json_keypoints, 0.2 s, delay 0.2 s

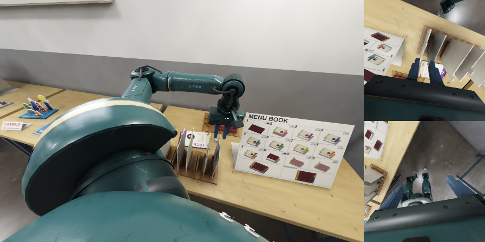R 375 -182 457, 0 0 -100, 0 -100 0, 110. L 382 283 241, 1 -1 -100, -75 66 -2, 24. Base. Head 59 40. Camera 74 72 602, 40 65 -64, 86 -52 0
{"right": {"points": [375.0, -182.0, 577.2, 375.0, -117.0, 457.2, 375.0, -247.0, 457.2]}, "left": {"points": [381.0, 284.2, 360.9, 365.7, 297.2, 240.6, 398.8, 268.4, 241.3]}, "base": [0.0, 0.0, 0.000], "head": [1.026, 0.700]}

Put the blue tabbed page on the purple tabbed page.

{"right": {"points": [374.6, -181.8, 577.5, 374.6, -116.7, 457.5, 374.6, -246.7, 457.5]}, "left": {"points": [378.5, 269.5, 353.7, 363.5, 285.4, 233.7, 394.0, 253.7, 233.8]}, "base": [-0.2, 0.1, 0.000], "head": [1.024, 0.700]}
